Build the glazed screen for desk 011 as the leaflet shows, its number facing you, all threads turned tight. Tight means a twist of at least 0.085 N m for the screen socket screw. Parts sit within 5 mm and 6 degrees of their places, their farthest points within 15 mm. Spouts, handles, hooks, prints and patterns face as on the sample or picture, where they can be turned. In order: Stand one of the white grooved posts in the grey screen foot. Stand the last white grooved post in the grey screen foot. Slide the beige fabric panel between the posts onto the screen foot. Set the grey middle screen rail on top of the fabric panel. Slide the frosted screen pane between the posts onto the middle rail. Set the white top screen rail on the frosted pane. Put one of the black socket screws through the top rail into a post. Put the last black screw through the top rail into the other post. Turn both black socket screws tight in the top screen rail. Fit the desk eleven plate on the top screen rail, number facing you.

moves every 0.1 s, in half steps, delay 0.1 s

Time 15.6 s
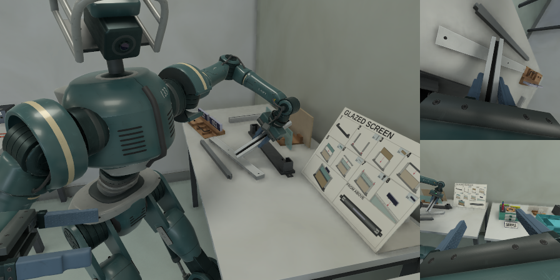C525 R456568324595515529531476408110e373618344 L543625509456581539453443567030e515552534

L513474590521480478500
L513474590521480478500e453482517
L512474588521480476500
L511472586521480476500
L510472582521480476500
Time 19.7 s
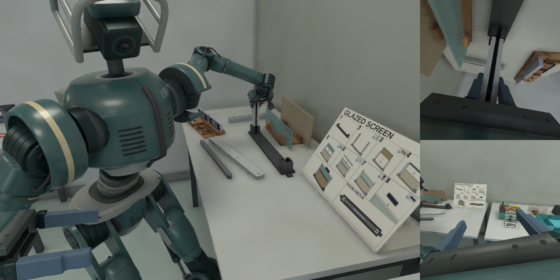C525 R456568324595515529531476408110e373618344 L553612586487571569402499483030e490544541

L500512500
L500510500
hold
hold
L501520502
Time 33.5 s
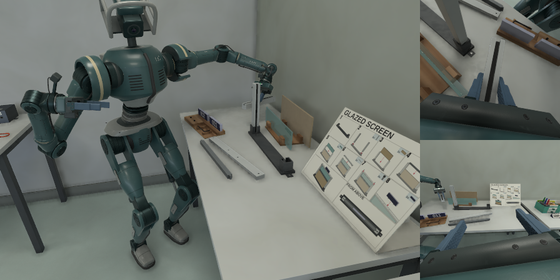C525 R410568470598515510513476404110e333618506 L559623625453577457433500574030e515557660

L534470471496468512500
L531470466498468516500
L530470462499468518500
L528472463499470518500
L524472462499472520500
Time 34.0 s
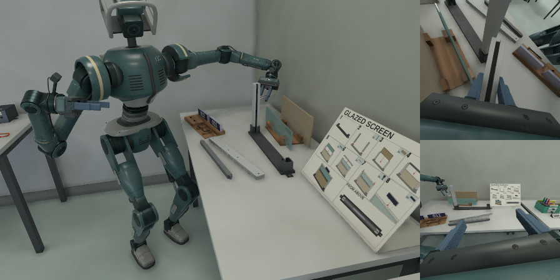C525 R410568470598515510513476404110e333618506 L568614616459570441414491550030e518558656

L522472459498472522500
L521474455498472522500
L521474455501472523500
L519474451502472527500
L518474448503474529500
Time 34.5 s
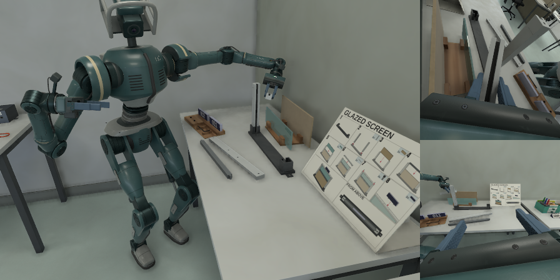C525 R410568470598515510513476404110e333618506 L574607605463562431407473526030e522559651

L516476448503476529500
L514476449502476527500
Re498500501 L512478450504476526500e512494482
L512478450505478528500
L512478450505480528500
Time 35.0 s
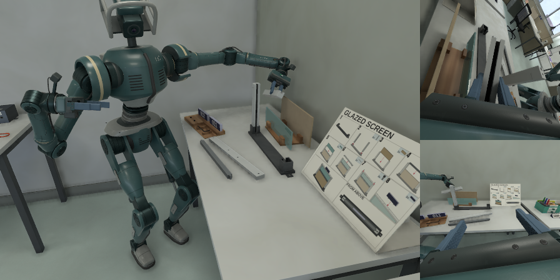C525 R410568470598515510513476404110e333618506 L578601591464554424414448503030e525559646

L509482449505482528500
L509480447503482529500
L509480447506482530500
L508482449505482528500
L506484452505484528500
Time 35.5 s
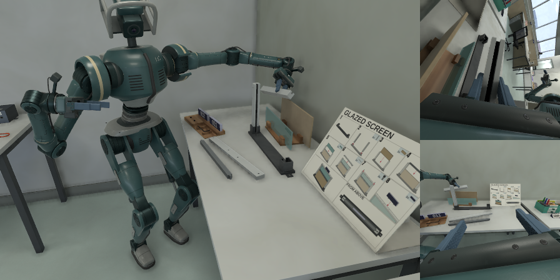C525 R410568470598515510513476404110e333618506 L581596576464549420432428486030e529558640

L505484453507486527500
L505484453506486526500
L504486457505486524500
L503488460505488522500
L504492466506490519500
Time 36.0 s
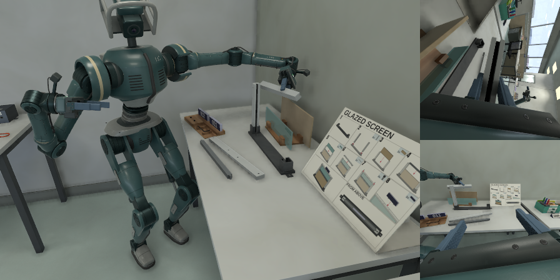C525 R410568470598515510513476404110e333618506 L583591563464544418455415474030e532558633

L501492471504492516500
L503492475504492516500
L502492473504492516500
L502494473503492514500
L500494474503492514500
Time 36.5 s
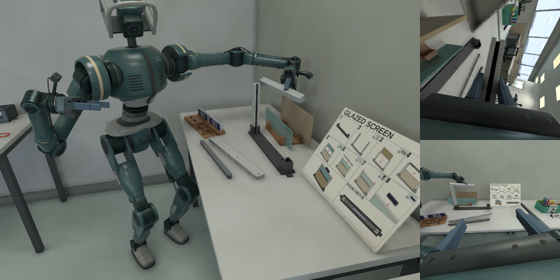C525 R410568470598515510513476404110e333618506 L583589555464542417472410467030e534558628

L499492472505492517500
L502492467506490519500
L502490458508486525500
L501490450510484530500
Re500500500 L502490445510482530500e507488469
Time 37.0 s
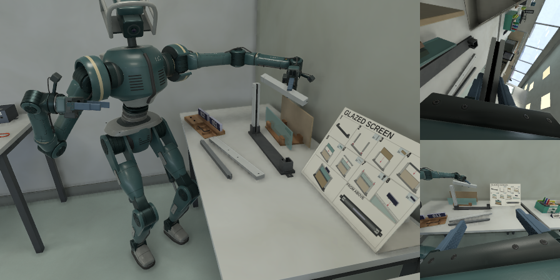C525 R410568470598515510513476404110e333618506 L584587546465540416492409460030e535557624

L500492446510482530500
L499492449511482532500
L499494449513482531500
L499496449512480530500
L497498451512480530500
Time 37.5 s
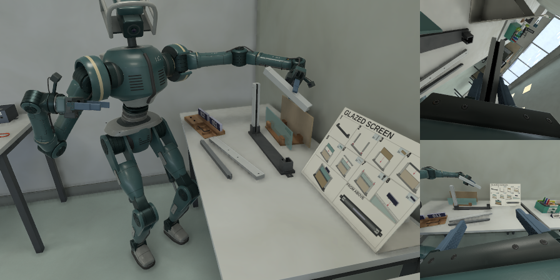C525 R410568470598515510513476404110e333618506 L584585532467540414526416452030e537555616

L495500455512480530500
L494502453512480530500
L493504455512478530500
L493504457513478527500
L490508459513476527500
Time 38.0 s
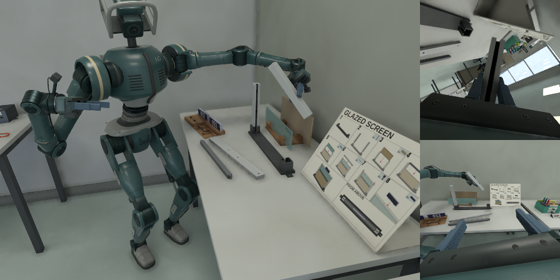C525 R410568470598515510513476404110e333618506 L582586519473542413557434451030e537554611

L489510461512474525500
L489512463512474525500
L488514464512474525500
L486516465512474523500
L485518467511472521500
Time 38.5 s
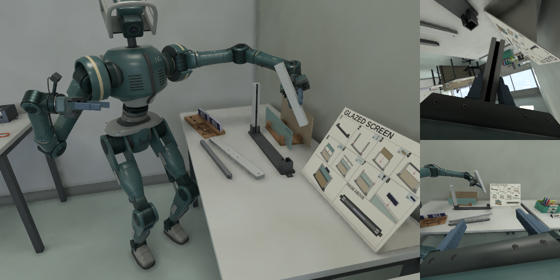C525 R410568470598515510513476404110e333618506 L580589508483547413581456461030e537551609

L485520469509470522500
L483522470509470522500
L483520470509470522500
L483520470506470521500
L483522470504468520500
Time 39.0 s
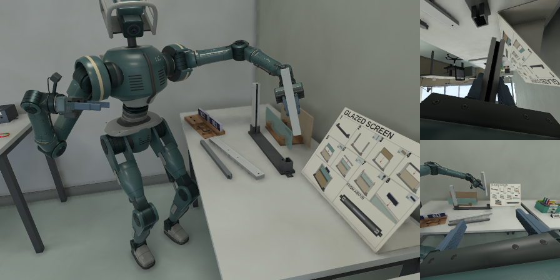C525 R410568470598515510513476404110e333618506 L575594499497553415596477482030e537546606

L483524470504468520500
L486524471504470520500
L487524473501472519500
L490526480499478513500
L493528488501484508500
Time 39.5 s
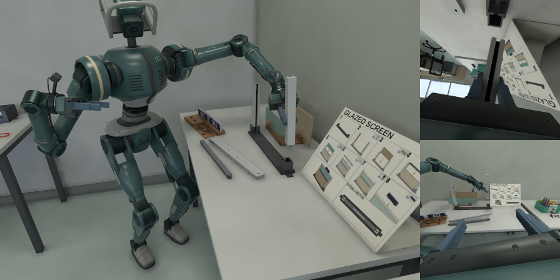C525 R410568470598515510513476404110e333618506 L571601491511557418599496510030e535539598

L497518493
hold
hold
hold
L501516502498500501500
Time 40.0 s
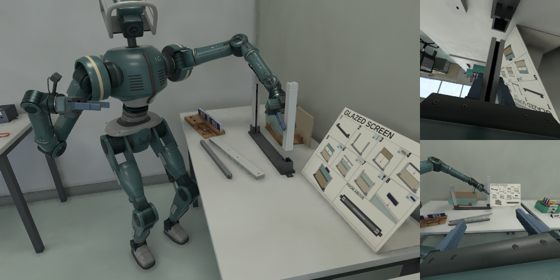C525 R410568470598515510513476404110e333618506 L570605490515558420598499517030e535539595

L501534502
L500540500
L500532500
L498518501
hold
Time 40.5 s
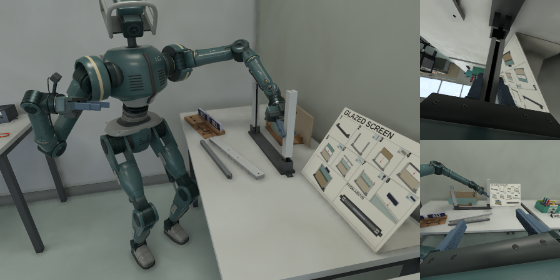C525 R410568470598515510513476404110e333618506 L570613490514557419598500517030e536545595

L500498500
hold
hold
hold
L500508500503500501500
L499516498
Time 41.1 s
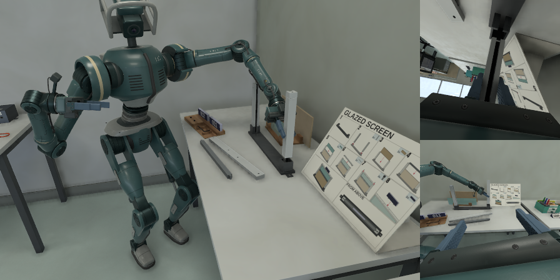C525 R410568470598515510513476404110e333618506 L570613490514557419598500517030e536546595

L499518498503500501500
L500514500
L500508500
hold
hold
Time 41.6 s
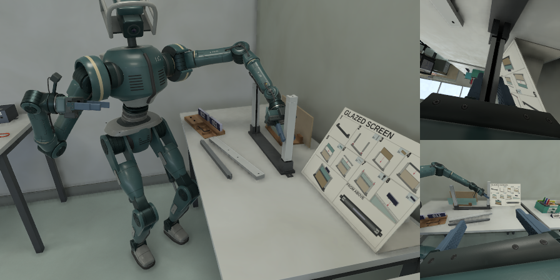C525 R410568470598515510513476404110e333618506 L570617489514559420599500517030e536547593

hold
L500504500
L501510502
L501512502
L501512502
L500510500
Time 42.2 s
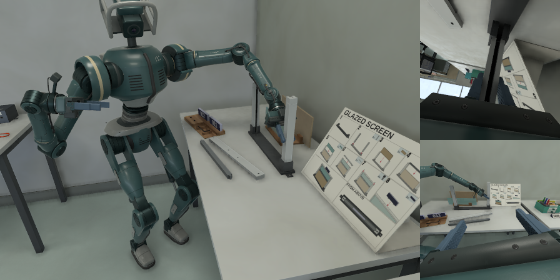C525 R410568470598515510513476404110e333618506 L570618490514558420599500517030e536549593

hold
L500508500
hold
L500510500
L500520500
L500534500
L500542500
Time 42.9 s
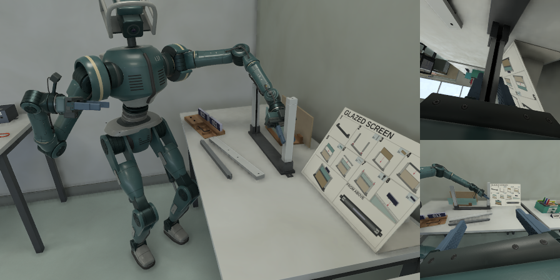C525 R410568470598515510513476404110e333618506 L570619490514558420598500517030e536550593

L500550500
L500554500
L500554500
L500552500
L502548499
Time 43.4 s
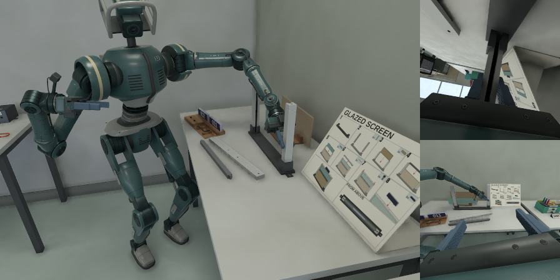C525 R409568470598514510513476404110e333618506 L570625490514557419599500517030e537555593

L502540499
hold
hold
L500532500
L500538500
hold
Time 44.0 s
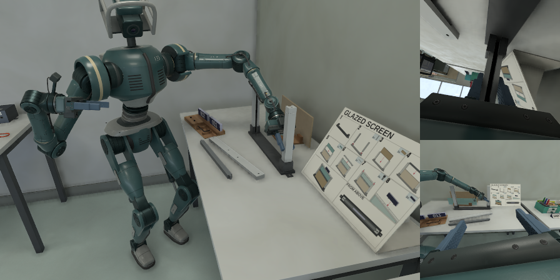C525 R409568470598514510513476404110e333618506 L570627490514558419599501517030e537558593

hold
hold
L502538499
L502542499
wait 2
L500526500
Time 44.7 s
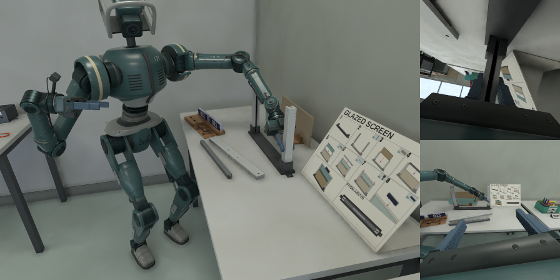C525 R409567471598514510513476404110e333618506 L570627490514558419599500517030e537558593

L500510500
L500508500
hold
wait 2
L500504500
L499502498504500498516
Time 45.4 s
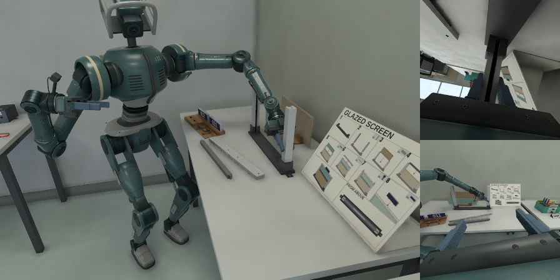C525 R410567470598515510513476404110e333618506 L570627490514558420599500517030e537557593

hold
hold
hold
hold
hold
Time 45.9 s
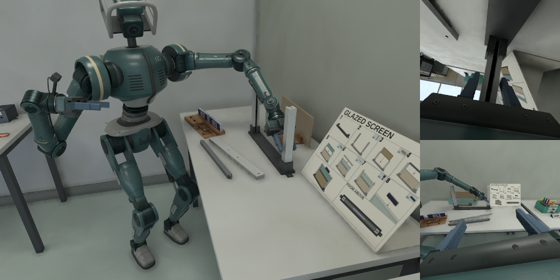C525 R410568470598515510513476404110e333618506 L570627489514559421599499517046e536556592

L502498504
L497488519499500503500
L493476535498500501500
L495472541500504496500
L499474539504508490490
L504484535509518479500
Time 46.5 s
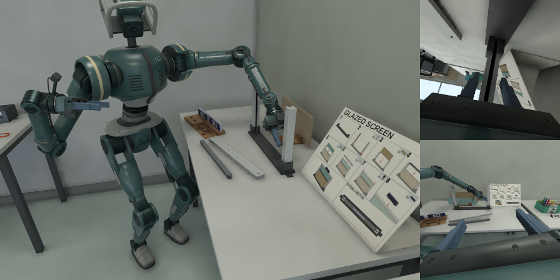C525 R410568470598515510513476404110e333618506 L570623496514559420599499516046e537552599

L509490533512528467500
L515494533517538456500
L518494534519544451500
L519496536519546451500
L521496537519546451500
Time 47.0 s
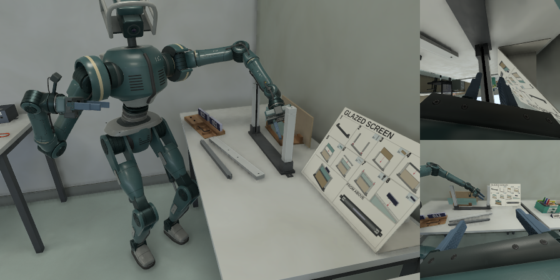C525 R410568470598515510513476404110e333618506 L572620505512564424593467486036e537547605

L521494541519548451500e499510530
L521490547519550451500e499510535
L524488553520550453500
L525484557518550454500
L523482562519552456500
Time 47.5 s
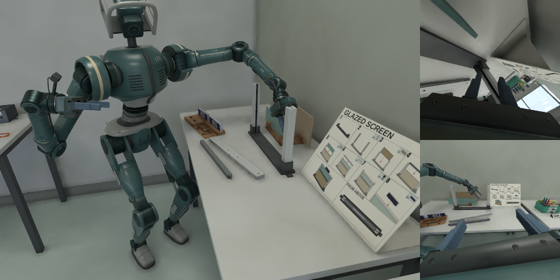C525 R410567470598515510513476404110e333618506 L578618517509572432553439442036e536549614

L525480567519554458500
L527476571518554460500
L526476576518554460500
L527476577519556462500
L527476577519556462500
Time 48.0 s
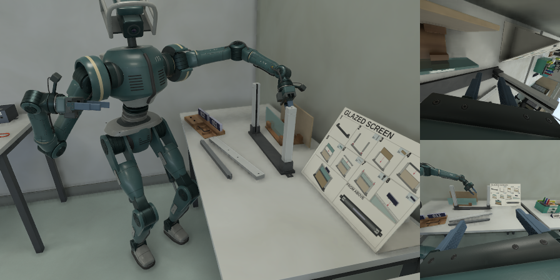C525 R410568470598515510513476404110e333618506 L585612536507580441492441419036e535549624

L527476577518558465500
L530478579519558466500
L529482577519558466500
L528484575518558469500e493492514
L529486577518560471500
